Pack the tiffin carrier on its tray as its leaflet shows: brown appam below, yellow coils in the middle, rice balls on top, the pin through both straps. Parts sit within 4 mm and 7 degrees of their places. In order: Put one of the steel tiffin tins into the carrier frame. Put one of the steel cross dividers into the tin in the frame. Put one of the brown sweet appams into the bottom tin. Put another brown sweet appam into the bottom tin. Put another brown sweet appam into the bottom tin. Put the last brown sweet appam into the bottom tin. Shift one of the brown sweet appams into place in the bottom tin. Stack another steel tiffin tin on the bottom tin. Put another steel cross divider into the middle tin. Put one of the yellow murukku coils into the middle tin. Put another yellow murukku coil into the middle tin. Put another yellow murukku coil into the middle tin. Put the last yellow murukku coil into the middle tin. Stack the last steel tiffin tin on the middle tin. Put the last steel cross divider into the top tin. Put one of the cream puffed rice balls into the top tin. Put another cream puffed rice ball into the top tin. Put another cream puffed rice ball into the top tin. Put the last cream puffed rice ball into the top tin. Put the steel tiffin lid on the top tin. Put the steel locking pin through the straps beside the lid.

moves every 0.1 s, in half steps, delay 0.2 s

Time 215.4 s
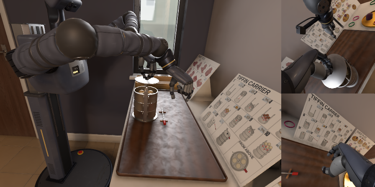C523 R542567391500600500593500463024t515519624i515574625m506543574r490540566l479539559e461510343 L509559432503600500411503546008t516465624i524443625m505442626r489457556l478458551e482488521

L500552500
L502540500e512512488
L498522500
hold
L498498500
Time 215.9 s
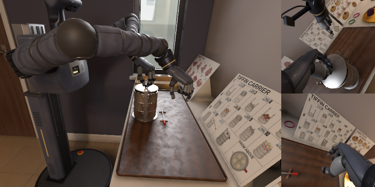C523 R542567391500600500593500463024t515519624i515574625m506543574r490540566l479539559e461510343 L508570432506600500412505546008t516465624i524442625m505442626r489457556l478458551e485492519

hold
hold
hold
hold
L500504500
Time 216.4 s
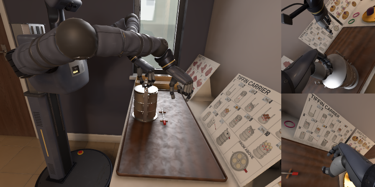C523 R542567391500600500593500463024t515519624i515574625m506543574r490540566l479539559e461510343 L508570432506600500412505546008t516465624i524442625m505442626r489457556l478458551e485492519

L500508500502500498500
L500508500
L500504500t500486495i499508497m500508496
L500502500t500495499i500503499m500503499
Lt500501500i500499500m500499500
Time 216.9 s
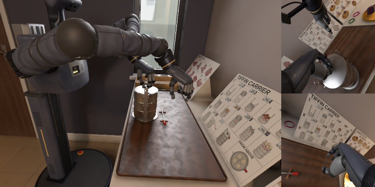C523 R542567391500600500593500463024t515519624i515574625m506543574r490540566l479539559e461510343 L508571432507600501412506546008t516465624i524442625m505442626r489457556l478458551e486493518

Lt500502500i499497500m500498500
Lt500503500i499497500m500497500
Lt500504500i500496500m500496500
Lt500507500i500493500m500492500r500501502l500501504
Lt500505500m501494499r500502506l500501503
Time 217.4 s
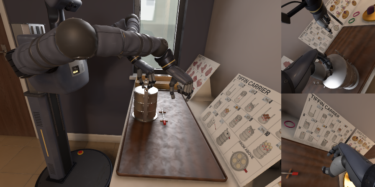C523 R542567391500600500593500463024t515519624i515574625m506543574r490540566l479539559e461510343 L508571432507600501412506546016t515469624i524438625m505438626r489457556l478458551e486493518

Lr500501504l501502506
Ll501500503
Lr500500502l500500503
Ll500500502
Lr500500502
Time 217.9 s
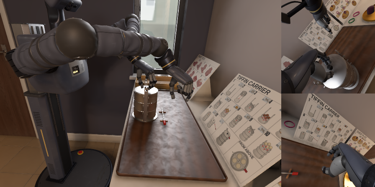C523 R542567391500600500593500463024t515519624i515574625m506543574r490540566l479539559e461510343 L508571432507600501412506546027t515474624i524433625m506432625r490459562l478460557e486493518

Lr500500502l501500501
Lr500500502l501500501
hold
Lr500501501
Ri500501500
Rt500496501i501505501m500500504 Lr500501501l500501500
Rt500487502i501514502m499505523
Rt500477500i505524500m499528543
Rt501475498i506523498m500552543
Rt501482497i506515497m501554524
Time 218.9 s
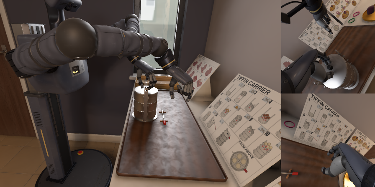C523 R542567391500600500593500463040t515510626i516585627m506545591r490540566l479539559e461510343 L508571432507600501412506546027t515474624i524433625m506432625r490460566l478461559e486493518

Ri504507498m502536506
Rt500497499
hold
hold
L501474506
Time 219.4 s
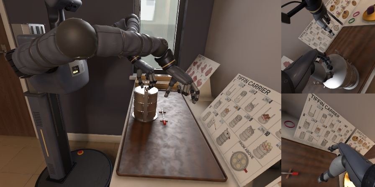C523 R542567391500600500593500463096t515488623i523603625m507606625r490540566l479539559e461510343 L508571432507600501412506546027t515474624i524433625m506432625r490460566l478461559e486493518

R498504502t500509501i500497500m500495500 L507450515500500502500t500505500i500495500m500495500
R493522516503492504500t500517501i500489500m500488500 L518442539500502502500t500507500i500492500m500493500
R486544533507484507500t500515501m500488500 L530448563499504504500
R480564546510478508500t500513500i501493499m500488500 L539456578499504504500i500497500e462508589
R479578551510476510500t500514500i501491499m500488500 L542466584499504504500e461514583
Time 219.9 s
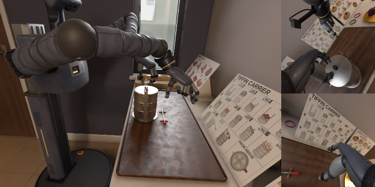C523 R541570393498600501594502466080t515501624i523594627m507597625r490540566l479539559e462513343 L511562438506600501412505547038t515479624i524427625m506426625r490460566l478461559e481491529

R477584549510476510500t500514500i500488500m500488500 L542470584501506504500e464522578
R478586547510476510500t500512500i500488500m500488500 L540472582501506504500e467528571
R482586542510480508500t500509500i500488500m500488500 L540476580501504504500e469530561
R486584533507484507500t500508500i500488500m500488500 L537478574501504504500e471528550
R490568520505490503500t500507500i500488500m500489500 L530482559500504502500e477520537
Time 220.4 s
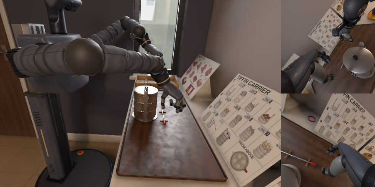C523 R535592406488599509598513488043t515520624i524579626m507578625r490540566l479539559e465525344 L522553460502600500414502551041t515481624i524425625m506425625r490460566l478461559e471497550

R494548509502494502500t500504499i499498499m500498499 L520486541500504502500
R498526502502498500500t500501500i500497500m500498500 L510492520
Rt500503499i500497499m500498499
Rt501510498i499492499m499493499r500500498l500500498
Rt500501500i500499500m499500500r499500500l500499500
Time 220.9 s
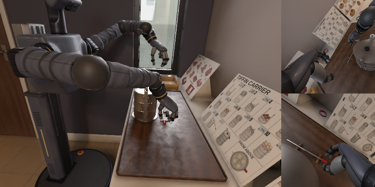C523 R533605410485598511599516495025t515527624i524567625m507568625r490540566l479539559e466531346 L527549472500600500416500554041t515481624i524425625m506425625r490460566l478461559e467501555

Rt500506499i500498500m500497500r500500499l500500499
Rt499495501i501503501m501502501r500500501l500500501
Rt500503500i500498500m500498500r500501500l500501500
Rt499496501i500501500m500501500r500500501l500500501
Ri500501500
Rt500496501m500501501
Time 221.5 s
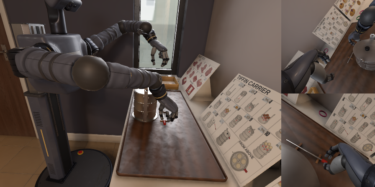C523 R533605410485598511599516495016t515533624i524563625m506564625r490540565l478539559e466531346 L527550471500600500416500553041t515481624i524425625m506425625r490460566l478461559e467500555

hold
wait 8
R498512500
R498526500
R500530500
R500522500
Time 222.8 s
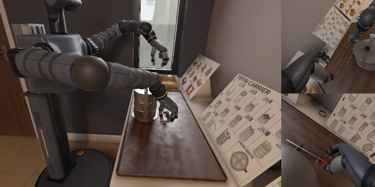C523 R533607410485598511599516495021t515529625i524565625m506565626r490540566l478539560e467533346 L527549471500600500416500553041t515481624i524425625m506425625r490460566l478461559e467500555

R498512500
R500504500
Rt500506500i500497500m500496500
Ri500496500m500495500
Rt500506500i500496500m500495500
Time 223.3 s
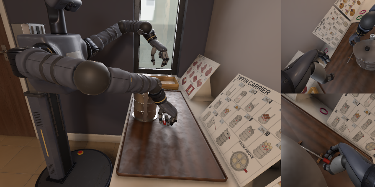C523 R533610410485598511599515495020t515529625i524565625m506564625r490540566l478539560e467534346 L527549471500600500416500553041t515481624i524425625m506425625r490460566l478461559e467500555

Rt500506499i500496500m500496500
Rt500501499i500496500m500501500
Rt500502499i499500500m500499500
Rt500509498i499498499m500497499r500500499l501500499
Rt501515496i499496498m500494498r500500497l501500497
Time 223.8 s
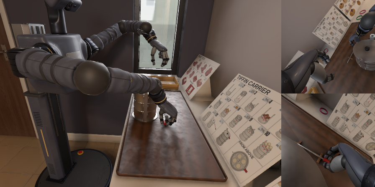C523 R533611410485598511599515495011t515533625i524560626m506560625r490540566l478539560e467534346 L527550471500600500416500553041t515481624i524425625m506425625r490460566l478461559e467500555

Rt502518494i499493497m500492497
Rr500500497l501500497
Rt501516495r500500497l501501497
Rt501515495r500500497
Ri499493498r500500497l500500498
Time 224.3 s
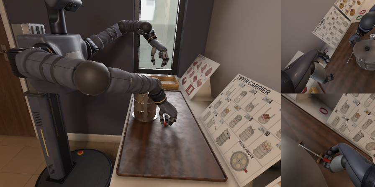C523 R533611410485598511599515495009t515536624i523560625m507560625r490540562l479539556e467534346 L527550471500600500416500553041t515481624i524425625m506425625r490460566l478461559e467500555

R498498500r500501497l500500498
R498484500e500486500
R502466498e497476496
R503446483500500502500r500501498l500501499e491470487
R501434465501500504500e483466477
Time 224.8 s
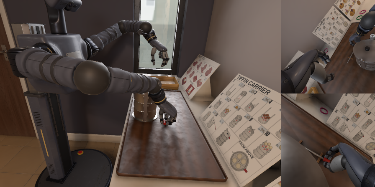C523 R533608410485598511599516495009t515536624i523560625m507559625r490541558l479540553e467532346 L527549471500600500416500554041t515481624i524425625m506425625r490460566l478461559e468500555

R503424442501500506500e471460463
R500426425502500510500r499501499l500501499
R494422418504500509500
R487422419504500509500
R475422423502500510500
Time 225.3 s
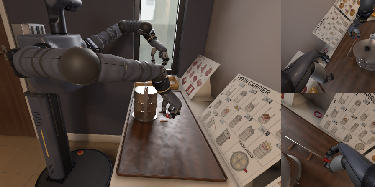C523 R533590397480597512598521495009t515536624i523560625m507559625r490542556l478541551e459523336 L527550471500600500415500553041t515481624i524425625m506425625r490460566l478461559e467500555

R466420429502500512500e454468462
R454420440502498512500e452468464
R441422448502498512500e449470465
R431426456502500510500
R424438464502500510500
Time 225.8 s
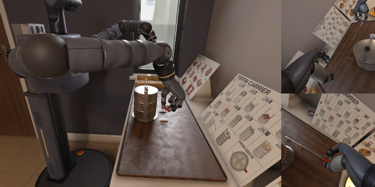C523 R524569378471595515595530496009t515536624i523560625m507559625r490542556l478542551e446515325 L527550471500600500416500554041t515481624i524425625m506425625r490460566l478461559e467500555

R432486472502500510500
R447532480501500508500
R469552488m499491496r500501500
R489544496
R498526500500500502500
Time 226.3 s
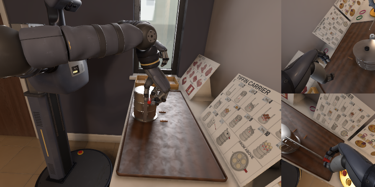C523 R507564370464592516593537497009t515536624i523560625m507559625r490542556l478542551e434517317 L527549471500600500416500553041t515481624i524425625m506425625r490460566l478461559e467500555

hold
hold
hold
hold
R501500506500496500500
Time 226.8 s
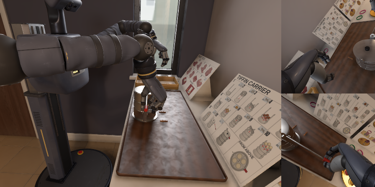C523 R506569370463592516593537497009t515536625i523560625m506559625r490543556l478542551e434518317 L527549471500600500416500553041t515481624i524425625m506425625r490460566l478461559e467500555

R502500512498494500500
hold
R501500504500498500500
R500500500
hold
hold
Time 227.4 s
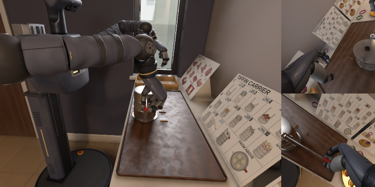C523 R507569371463592514593538500009t515536625i523560625m506559625r490543556l478542551e435518318 L527550471500600500416500553041t515481624i524425625m506425625r490460566l478461559e467500555

hold
R501498506
R500498508
R500498510e503490504
R500500510500500498500
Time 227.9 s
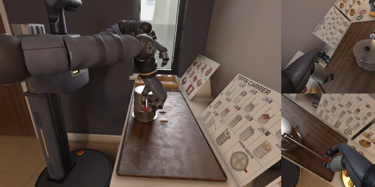C523 R507569372463592515593538500009t515536625i523560625m506559625r490543556l478542551e436518318 L527550471500600500416500553041t515481624i524425625m506425625r490460566l478461559e467500555

hold
hold
hold
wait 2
R501498516
R502498532500500502500
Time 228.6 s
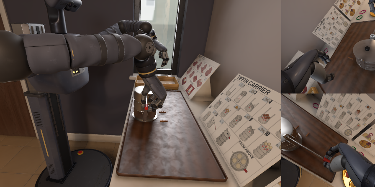C523 R507569373464592514593537500009t515536625i523560625m506559625r490543556l478542551e436517318 L527550471500600500416500553041t515481624i524425625m506425625r490460566l478461559e467500555

R503500548
R503500557
R501500559
R501498559
R501500559e530486527
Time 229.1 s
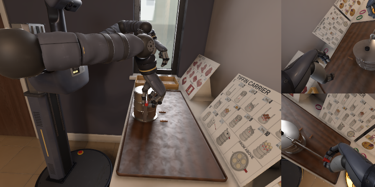C523 R507569384463592514593538500009t515536625i523560625m506559625r490543556l478542551e443515323 L527550471500600500415500553041t515481624i524425625m506425625r490460566l478461559e467500555

R503500558e530486529
R503500557e530490529
R502498551e528492527
R501500538e520494521
R501500526e513496514
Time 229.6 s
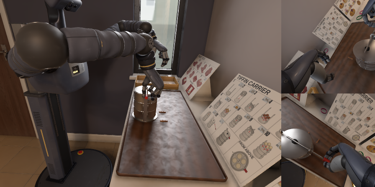C523 R508569400463592514593538500009t515536625i523560625m506559625r490543556l478542551e451512331 L527549471500600500416500553041t515481624i524425625m506425625r490460566l478461559e467500555

hold
hold
R500498500
hold
hold
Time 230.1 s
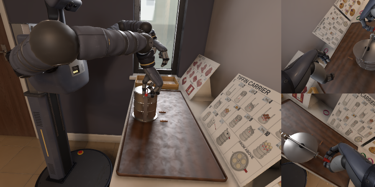C523 R508569404463592514593538500009t515536625i523560625m506559625r490543556l478542551e453512333 L527550471500600500416500553041t515481624i524425625m506425625r490460566l478461559e467500555

hold
R499500504502498500500
R500500508
R500500510
R500500510
hold
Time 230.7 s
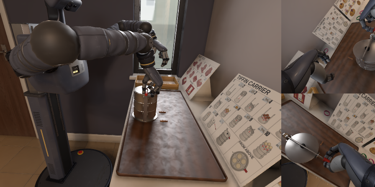C523 R508569406463592515593538501009t515536625i523560625m506559625r490543556l478542551e454512334 L527549471500600500416500553041t515481624i524425625m506425625r490460566l478461559e467500555

R500500502
hold
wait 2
R500500508
R499500518500500498500
R500500522
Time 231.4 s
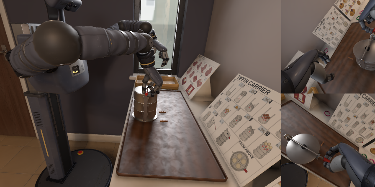C523 R508569407463592515593538501009t515536625i523560625m506559625r490543556l478542551e454512334 L527550471500600500416500553041t515481624i524425625m506425625r490460566l478461559e467500555

R500500520t500511496i500495498m499493497
R500500512t500504499i500498500m500498499
Rt500499500i500501500m500501500
R500500500t500498500i499502500m500502500
Rt500497500i500504500m500503500
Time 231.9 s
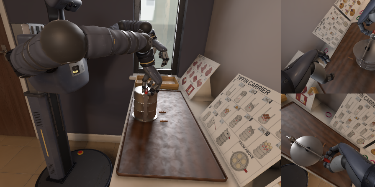C523 R508569411464592515593537501010t515535625i524560625m506559625r490543556l478542551e456511337 L527550472500600500416500553041t515481624i524425625m506425625r490460566l478461559e467500555

Rt500497500i500505500m500504500
Rt500496500i500502500
Rr500498504l500499501
Rr500499504l501498505
Rr500499507l500499504
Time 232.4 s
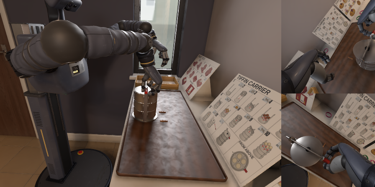C523 R508569411464592515593537501020t515530625i523565625m506564625r490543556l478542551e456512337 L527550471500600500416500553041t515481624i524425625m506425625r490460566l478461559e467500555

Rr500499505l500499502
Rr500499505l501498503
Rr500500502l501499503
Rr500500502l501499502
Rl500500501
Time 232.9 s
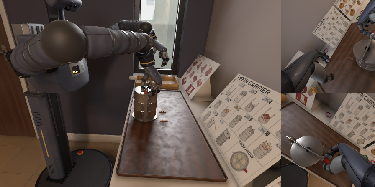C523 R508569411463592515593537501020t515529625i523564625m506564625r490540565l479538557e456512337 L527550471500600500416500553041t515481624i524425625m506425625r490460566l478461559e467500555

R500494500l500500501
R500468500
R502444491t500496500i500504500m500504500l500501501
R510456455t500488500i500512500m500513500e479484484
R519484417t500488500i500512500
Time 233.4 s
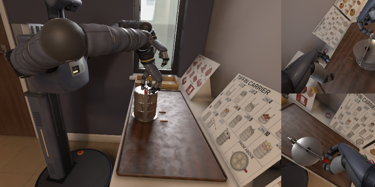C523 R509563410464592515593537501022t515528625i523565625m506565625r490540566l479539559e455509337 L527550471500600500416500553041t515481624i524425625m506425625r490460566l478461559e467500555

R522508400m500508500
R522520402
R518518423
R512512447498500500500
R505506475
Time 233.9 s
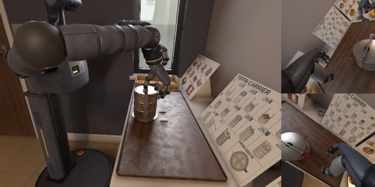C523 R514564388463592515593537501046t515516625i523577625m506578625r490540566l478539559e447514327 L527550471500600500416500554041t515481624i524425625m506425625r490460566l478461559e467500555

hold
R500500500
hold
R500500500
hold
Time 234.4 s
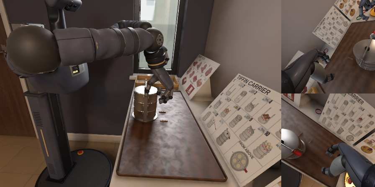C523 R514564384463592514593537500046t515516625i523577625m506578625r490540566l478539559e446514326 L527550471500600500416500553041t515481624i524425625m506425625r490460566l478461559e467500555

hold
hold
hold
hold
hold
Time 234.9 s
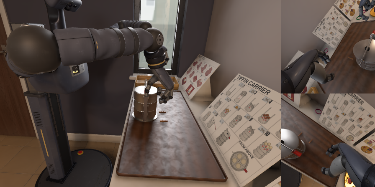C523 R514564384463592514593537500046t515516625i523577625m506578625r490540566l478539559e446515326 L527550471500600500416500553041t515481624i524425625m506425625r490460566l478461559e467500555

done
